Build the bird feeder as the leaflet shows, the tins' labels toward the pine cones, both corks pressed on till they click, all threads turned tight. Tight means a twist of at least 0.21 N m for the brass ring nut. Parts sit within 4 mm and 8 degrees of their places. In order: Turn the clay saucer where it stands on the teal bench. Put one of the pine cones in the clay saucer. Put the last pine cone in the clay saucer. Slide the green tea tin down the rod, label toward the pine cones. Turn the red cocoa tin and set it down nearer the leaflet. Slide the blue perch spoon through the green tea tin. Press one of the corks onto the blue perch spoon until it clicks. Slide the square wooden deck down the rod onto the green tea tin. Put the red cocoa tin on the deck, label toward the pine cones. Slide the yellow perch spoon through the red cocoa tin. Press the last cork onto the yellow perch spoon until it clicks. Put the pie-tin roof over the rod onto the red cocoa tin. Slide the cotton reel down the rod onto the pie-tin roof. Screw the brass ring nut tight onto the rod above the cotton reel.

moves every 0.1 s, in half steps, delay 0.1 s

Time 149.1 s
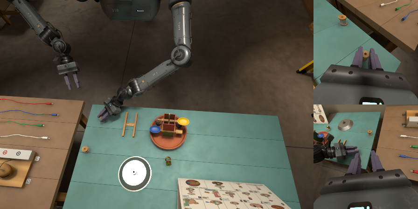C561 R388700386526557422405501470032e313634485 L410736360429551452444499583021e528664406

R595504506499486487500 L576462519522488514500
R606504508498486486500 L592470523528484516500
R606504508497486488500 L595472523528484516500e599482524
R604504507497484488500 L594474524530482517500e597480530
R604504507498484486500 L594474524530482517500e594480537
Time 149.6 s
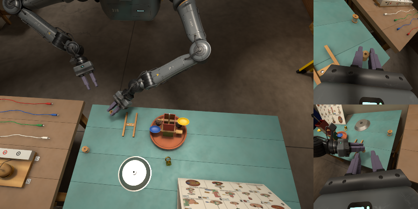C561 R417701388544551426411512456032e317645469 L435726365428553454434471569021e554659411

R606504508498484486500 L595476523530484517500e592476543
R606504508498484486500e540544432 L595476523528484516500
R606502508498484486500e545546436 L595474523529482514500
R603502509497484488503e550546440 L595474523531482515500
R604504510497484488500 L595474523528482516500
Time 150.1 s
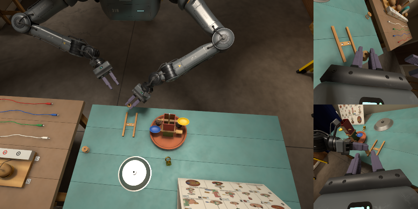C561 R443702390559543432420521444032e328657451 L459719371428554457431446548021e578651425

R604504510498484486500 L594476524528482516500
R603502509498484486500 L594476524529482514500
R603502509498484486500 L595474523529482514500
R603502509498484486500e570538455 L595474523529482514500
R602504510499486487500e574534457 L595474523529482514500
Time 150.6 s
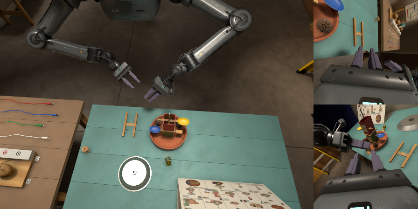C561 R472703392574533441433530432035e346670438 L485712378428556459434427518021e595642446

R602502510497486488500e574532463 L595474523529482514500
R602502510497484488503 L594476524529482514500
R599502511499484487500 L592476523529482514500
R591502508499486487500 L585478520528484513500
R572502506497488490500 L568482515523488509500
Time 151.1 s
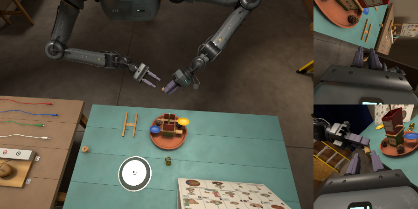C561 R500703395585523452447536423035e367678430 L511705384427557462444418486021e604632467

R549502504498492493500 L548486513515490506500
R523500502 L524492505
L506500502502498501500
hold
hold
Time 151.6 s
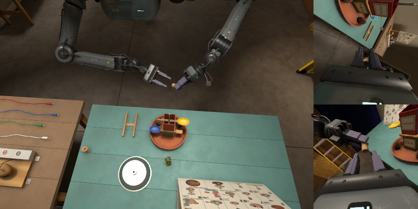C561 R509704396588519456452537420038e372680429 L520703386427557463449418474021e605630472

hold
hold
R512502494500498500500
R524502488498496499500
R531502485
R531504485
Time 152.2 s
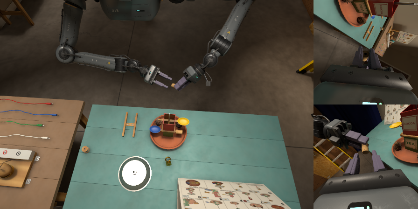C561 R513704394589518457454537419038e376680428 L520703386427557463449418475021e605630472

R527506487
R523504489
R512502494
hold
hold
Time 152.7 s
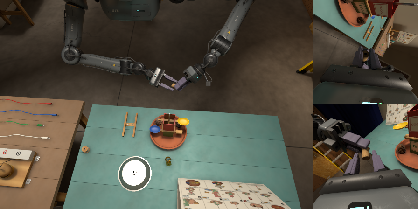C561 R518705391589518457454537419038e381681427 L520703386427557463449418475021e605630472

R500500500500500500475
hold
hold
hold
hold
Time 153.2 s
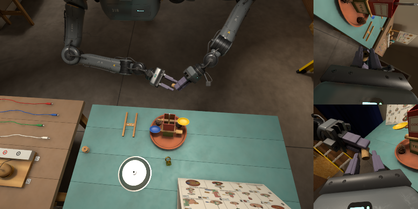C561 R518705391589518457454537419024e381681427 L520703386427557463449418475021e605630472

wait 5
R502500501
hold
hold
L498500499500500500517
hold
hold
hold
hold
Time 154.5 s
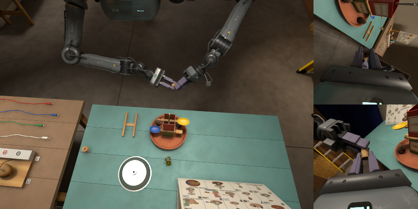C561 R518705391589518457454537419021e381681427 L520703386427557464449418475029e605630472

hold
L502498501
L512492507
L523482512
L531476515
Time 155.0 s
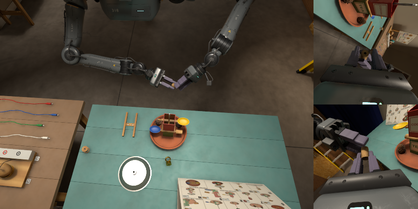C561 R518705391589518458454537419021e381681427 L522701388427557463449418474038e605629475

L534474515
L529478514
L521482513
L511490506
L503498502
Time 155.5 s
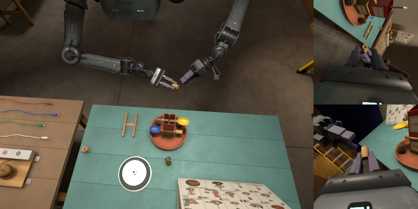C561 R518705391589518457454537419021e381681427 L529696391427557463449418475038e605626483

hold
hold
B500501500
B500507500
B500518500
L506498499 B500530500
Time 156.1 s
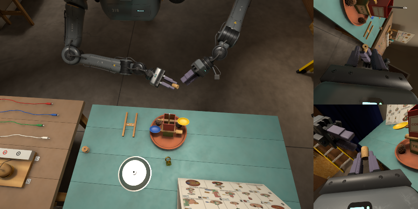C561 R520705391589518457454537419021e385681426 L530696391427557463449418475038e609626483

B500541500
B500551500
B500557500
B500562500
B500564499
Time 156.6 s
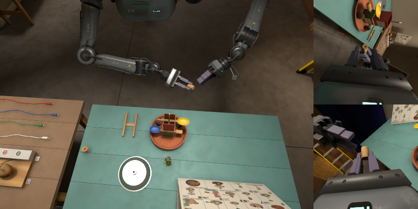C561 R546705389589518457454537419021e413681424 L556696389427557463449418475038e637626481

B500563499
B500559500
B500554500
B500546500
B500536500
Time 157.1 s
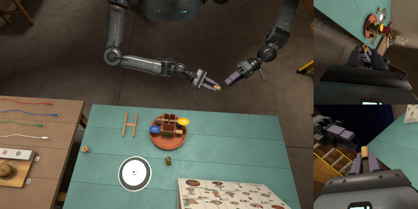C561 R581705387589518457454537419021e444681422 L592696386427557464448418475038e668626479

B500524500
B500512500
hold
hold
hold
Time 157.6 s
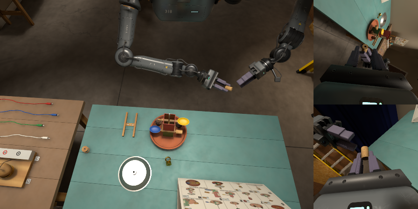C561 R588705386589518457454537419021e451681422 L598696386427557464449418475038e674626478

R502500501
hold
hold
hold
R474496498498498503500 L490502493494506501500
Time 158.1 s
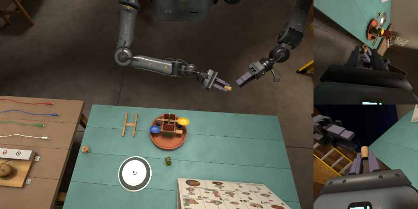C561 R587705386589518457454537419021e450681422 L598696386427557464449418475038e674626478

R446494495497494508500 L481506486488514499500
R418492489496492512500 L468510476481520499500
R404490489495490514500 L461510472477524498495
R398488490495488514500 L460510470474526498500
R397490488495488514500 L459510468474528498489
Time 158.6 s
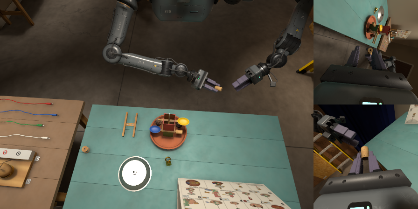C561 R569703385589524462456530415021e430670422 L591698381422553468445417496038e674630467

R397492484492488514500 L459512468474528498500
R398494480492486514500e423434520 L458512469473528500494
R399496475495486514500 L458512469470526500500
R398498470495488514500 L458512469470526500494
R401502466495488514500 L458512469472526501500
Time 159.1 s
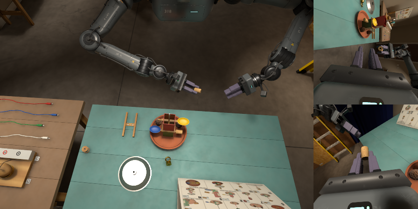C561 R540701379589534471463519409021e410654429 L579701372414546476448421533015e670637451

R402504460493486512500 L459512468472524501495
R407508454493486512500 L459510468470524503500
R410510451495486514500 L461510469470524503497
R409512448495486514500 L461512469468524503500
R409512445493486512500e495468496 L459512468468522503495
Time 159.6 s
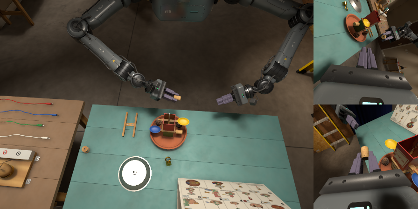C561 R511703366587545481475509404021e402644433 L567704363408537487464436568003e662643436

R412514445494486511500e503468490 L458512469469522505500
R414514444494486511500 L458510469468522506500
R417514444494486511500 L461510469468520506500
R420514446494486511500 L461510469468520506500
R436512458496488509500 L459512468468520509500
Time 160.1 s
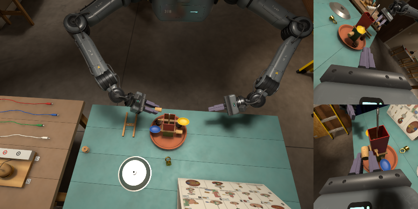C561 R488707351585552490487502401021e406637428 L556707354405530496483458589000e651648423

R454508471497492508500 L459512468467518511500
R476504485 L460514470467518508500
L461512472467516508500
L461508472470516510500
L466510475473514510500
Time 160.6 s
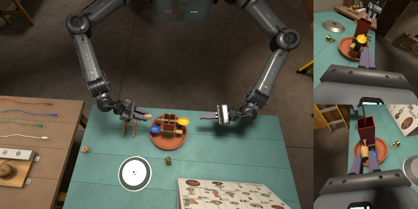C561 R482708347583555492491500400021e408636425 L546710346402521504501485599000e636654412

L473508480477512508500
L483506485485508504500
L492502491492504501500
L498500496497500500500
L500500500
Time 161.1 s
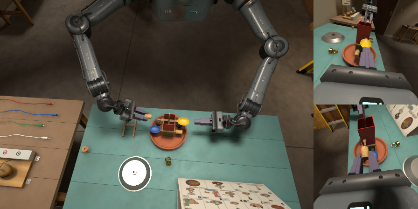C561 R482708347583555492491500400021e408636425 L540712342402518509509500600000e628657408

hold
hold
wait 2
R497502500
hold
hold
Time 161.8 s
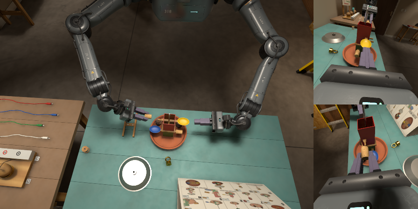C561 R481708348583555492491500400021e408636425 L540712342402517509509500600000e628657408

hold
R511512498 L486508502
R522526497 L472514504
R524530498499500502500 L469512505
R521524498 L475506504
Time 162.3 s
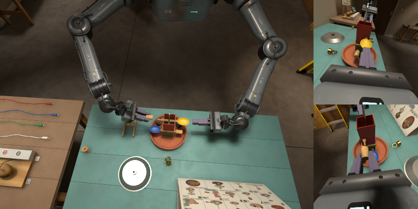C561 R484712347583555493491500400021e410638424 L536714343402518509509500600000e626658407

R524516498 L486504502
R527506497
R527500497 L500500500
R524500498
R514500498500498500500
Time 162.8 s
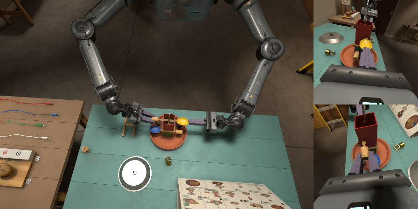C561 R491714347583556492491500400021e413640421 L534714343402517509509500600000e625659407

hold
hold
hold
R500500500500500500511
hold
hold
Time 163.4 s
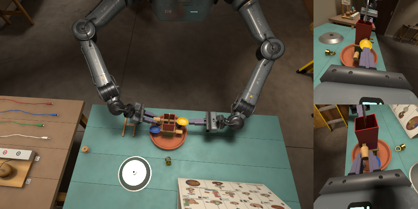C561 R492715346583556493492500400021e414640421 L534714343402517509509500600000e625659407

hold
hold
hold
R492502501501502498500
R478506503499502494500 L503500500
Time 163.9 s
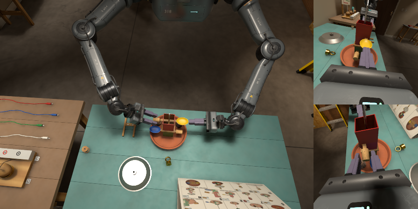C561 R492715346583555493491500400032e414640421 L534714343402518509509500600000e625659407

R468508506498502493500
R468510506499502494500
R478506503499502494500
hold
hold
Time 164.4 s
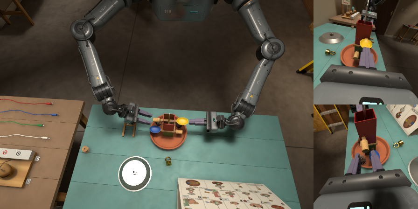C561 R485716347586551490489499401032e410643424 L534714343402517509509500600000e625659407

hold
R500500500502500501468
hold
R500500500500500500500
hold
hold
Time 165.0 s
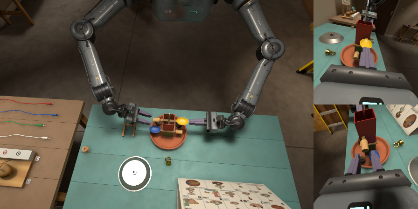C561 R485716347585551491490500401023e410643424 L534714343402517509509500600000e625659407

hold
hold
hold
R507500500 L498498499
R521500498 L494494498500502500500
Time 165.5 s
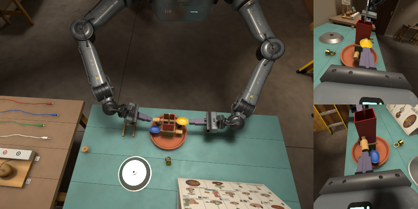C561 R486716347585551491489500401000e411643424 L534714343402517509509500600000e625659407

R528500499 L490494500500504500500
R526500499 L487496501
R526498502 L481498506
L478500509
hold
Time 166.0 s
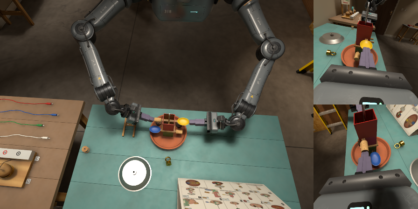C561 R488717347585552490488500401000e411643424 L534713342402518510510500600000e624658407

L477500508
hold
R526496502 L474500508
R532496501 L467500511
R537496500 L461498513
R542494501 L454498516
R545494503 L451498516
hold
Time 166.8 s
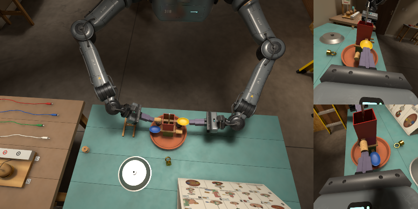C561 R488717347584553489487500401000e411643424 L534713342402519508509500600000e625658407

hold
hold
R533494502 L465500514
R519496501 L480500510
R506498502 L492500504
R497500500500498497534 L503500500502502501540
